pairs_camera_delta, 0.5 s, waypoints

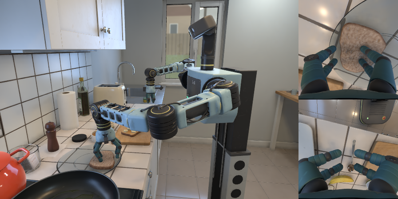R 8 29 1371, 0 97 25, 10 25 -96, 24, tips 19 -20 109, 19 20 109, -19 20 109, -19 -20 109. L -182 250 854, 9 96 27, -96 15 -23, 55, tips 19 36 131, 19 -36 131, -19 -36 131, -19 36 131. Base. Camera 489, 0 -97 -25

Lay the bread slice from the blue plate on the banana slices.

R: position x=+0 y=+0 z=+0 grip=+1 thumb thumb_x=+0 thumb_y=+0 thumb_z=+0 index index_x=+0 index_y=+0 index_z=+0 middle middle_x=+0 middle_y=+1 middle_z=+0 ring ring_x=+0 ring_y=+0 ring_z=+0 | L: position x=+37 y=-6 z=+23 rotation rx=+0.0 ry=-0.6 rz=-0.3 grip=-1 thumb thumb_x=+0 thumb_y=+0 thumb_z=+0 index index_x=+0 index_y=+1 index_z=+1 middle middle_x=+0 middle_y=+0 middle_z=+0 ring ring_x=+0 ring_y=+0 ring_z=+0 | base forward=+0 left=+0 turn_left=+0.0
